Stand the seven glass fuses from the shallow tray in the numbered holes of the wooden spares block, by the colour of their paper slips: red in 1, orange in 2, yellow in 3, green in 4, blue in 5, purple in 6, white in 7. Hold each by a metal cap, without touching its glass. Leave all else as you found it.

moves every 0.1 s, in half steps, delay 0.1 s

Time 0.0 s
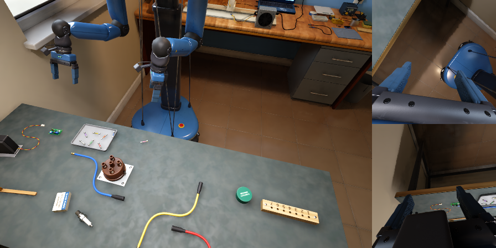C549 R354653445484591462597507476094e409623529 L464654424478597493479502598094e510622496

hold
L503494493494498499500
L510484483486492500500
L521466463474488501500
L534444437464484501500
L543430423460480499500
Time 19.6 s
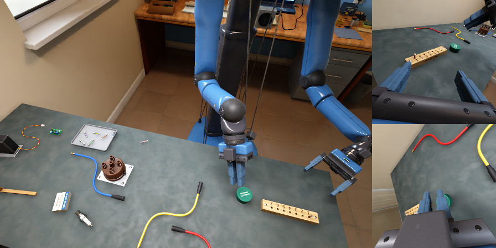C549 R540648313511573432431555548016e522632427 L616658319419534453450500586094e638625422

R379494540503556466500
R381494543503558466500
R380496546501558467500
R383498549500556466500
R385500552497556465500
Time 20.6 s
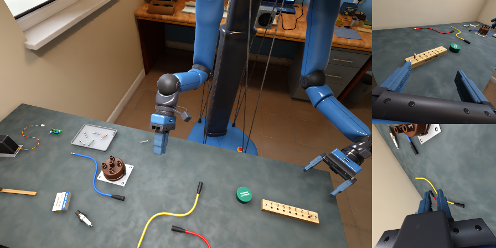C549 R476646340487574434545564562016e520633443 L616658319419534453450500586094e638625422

R397510569490560465500
R398512570488560466500
R400516573486562466500
R403520574485564464500
R405524573483564466500
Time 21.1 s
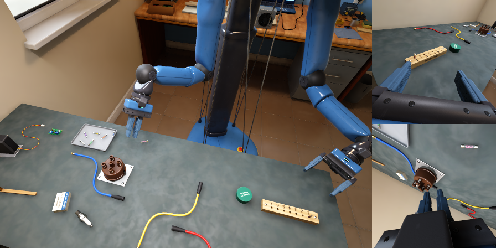C549 R448649359475573436588545517016e522633444 L616658319419534453450500586094e638625422

R407530573481564467500
R414538569480564468500
R421544561478560469500
R438550547481552474500
R457548533486540480500
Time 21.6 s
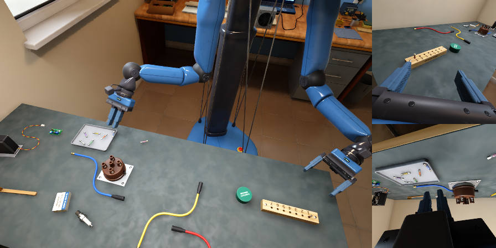C549 R424658378462572441589512457016e519633441 L616658319419534453450500586094e638625422

R476540517492524489500
R489528508497512495500
R495514503
hold
R500500500
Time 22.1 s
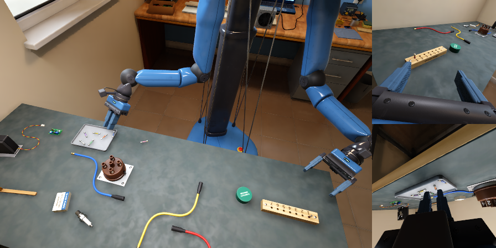C549 R418667383458571444579500439016e518633441 L616658319419534453450500586094e638625422

hold
R499500498
R494504487500498500500
R488510476
R485516476500498500500
R489520481500498500500
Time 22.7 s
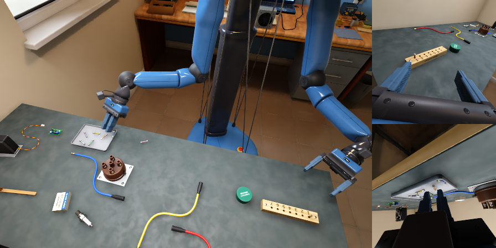C549 R416669379458571444580500440016e516633440 L616658319419534453450500586094e638625422

R494516487
R497512495
hold
hold
hold
R501500502500500500497
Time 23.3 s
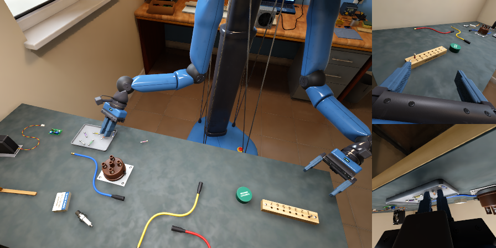C549 R415672377458571444580500440016e513633439 L616658319419534453450500586094e638625422

hold
R500500500
hold
R500500500500500500497
hold
R500500500500500500497
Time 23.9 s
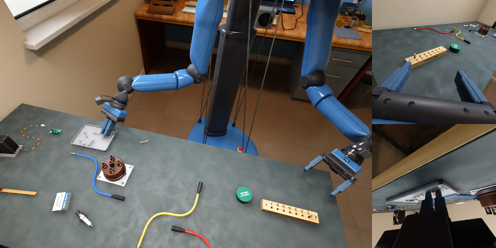C549 R415672377458571444580500440009e513633439 L616658319419534453450500586094e638625422

hold
hold
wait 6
R500476500
R503448498502494503500
R517418490509476513500
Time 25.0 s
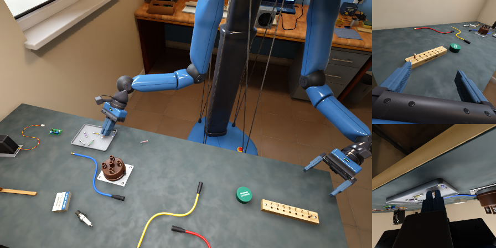C549 R415670377458571444580500440006e513633439 L616658319419534453450500586094e638625422

R537400479516456523500
R558406464521442529500
R577422453523436535500
R589442446521434537500
R597454443519432538500
